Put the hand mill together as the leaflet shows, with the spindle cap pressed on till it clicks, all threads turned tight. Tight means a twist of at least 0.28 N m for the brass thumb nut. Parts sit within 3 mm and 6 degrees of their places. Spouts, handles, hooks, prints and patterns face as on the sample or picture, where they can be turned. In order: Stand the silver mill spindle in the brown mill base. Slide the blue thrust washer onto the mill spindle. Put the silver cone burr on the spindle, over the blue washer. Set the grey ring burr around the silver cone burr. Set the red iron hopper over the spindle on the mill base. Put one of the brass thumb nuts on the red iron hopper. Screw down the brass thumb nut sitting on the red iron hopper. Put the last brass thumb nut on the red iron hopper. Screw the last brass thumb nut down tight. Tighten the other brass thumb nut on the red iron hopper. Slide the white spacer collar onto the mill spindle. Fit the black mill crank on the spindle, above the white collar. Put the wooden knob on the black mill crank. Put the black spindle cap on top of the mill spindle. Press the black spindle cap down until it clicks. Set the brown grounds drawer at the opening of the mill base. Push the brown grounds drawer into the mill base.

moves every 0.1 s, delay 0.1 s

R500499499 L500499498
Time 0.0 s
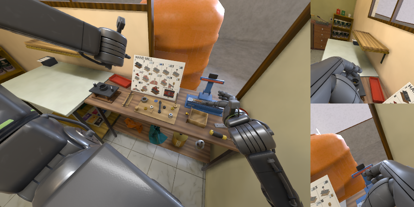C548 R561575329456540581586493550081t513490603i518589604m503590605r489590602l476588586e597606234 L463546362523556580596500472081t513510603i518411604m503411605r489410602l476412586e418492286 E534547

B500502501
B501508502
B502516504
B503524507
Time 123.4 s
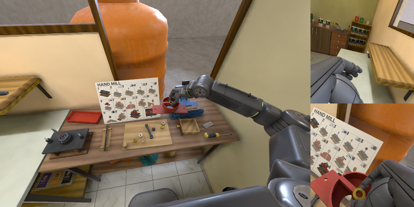C546 R523602353465593487466500594009t512523604i513552605m505538553r492535547l482535543e609572294 L386546302464556575590500544081t513510603i518411604m503411605r489410602l476412586e404493214 E491546

R485496496500494501500
hold
hold
R499498499
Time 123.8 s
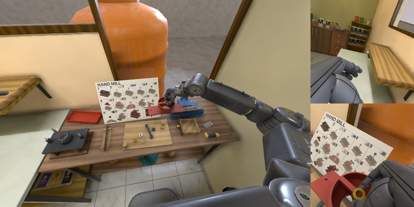C546 R518601352465593485460500591009t512523604i513552605m505538553r492535547l482535543e606573297 L386546301464556575590500544081t513510603i518411604m503411605r489410602l476412586e404493214 E491546

hold
hold
B500502500
B499509500
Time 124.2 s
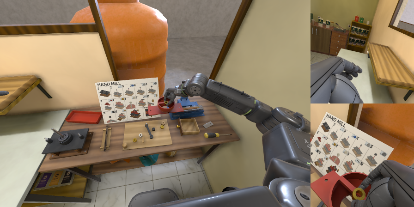C546 R518601353465592485459500591009t512523604i513552605m505538553r492535547l482535543e606573297 L386546301464556575590500544081t513510603i518411604m503411605r489410602l476412586e404493214 E491546

B498518500
B497529500
B496538500
B495547500
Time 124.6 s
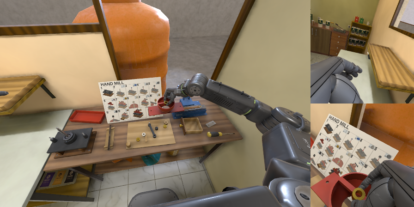C546 R517601352465592485459500591009t512523604i513552605m505538553r492535547l482535543e604573297 L385546301463556574590500544081t513510603i518411604m503411605r489410602l476412586e402493214 E491546

B495554500
B494560500
B494564500
B493567500
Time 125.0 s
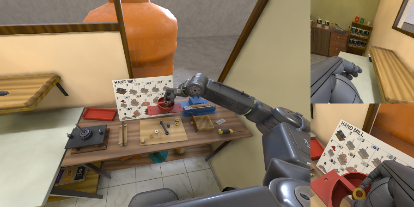C546 R518601352465592485459500591009t512523604i513552605m505538553r492535547l482535543e608573298 L386546301464556575590500544081t513510603i518411604m503411605r489410602l476412586e407493215 E491546

B493569501
B493568501
B494566500
B494563500
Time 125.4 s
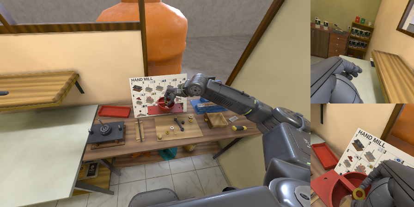C546 R518601353465593485459500591009t512523604i513552605m505538553r492535547l482535543e609573298 L386546301464556575590500544081t513510603i518411604m503411605r489410602l476412586e408493215 E491546

B494559500
R502499499 B494552500
B495544500
B496535500
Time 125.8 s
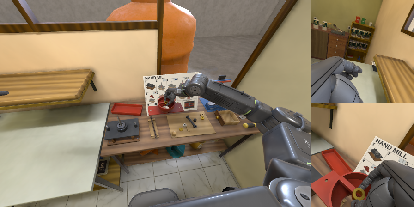C546 R518601353466593485459500591009t512523604i513552605m505538553r492535547l482535543e609573298 L386547302464556575590500544081t513510603i518411604m503411605r489410602l476412586e407493215 E491546

B498526500
B499517500
hold
Rt503517495i502485495r499501500
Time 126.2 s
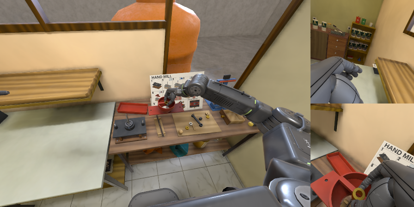C546 R518601353465593485459500591009t512523604i513552605m505538553r492535547l482535543e607573297 L386546302464556575590500544081t513510603i518411604m503411605r489410602l476412586e405492215 E491546

hold
hold
hold
hold
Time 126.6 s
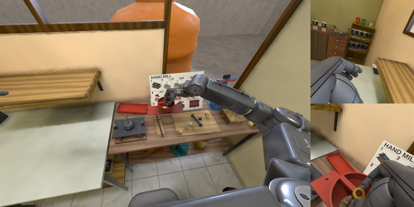C546 R518601352465592485459500591008t513524604i513552605m505538553r491536547l482535543e605573297 L386546301464556575590500544081t513510603i518411604m503411605r489410602l476412586e403493214 E491546

hold
hold
hold
R497498498
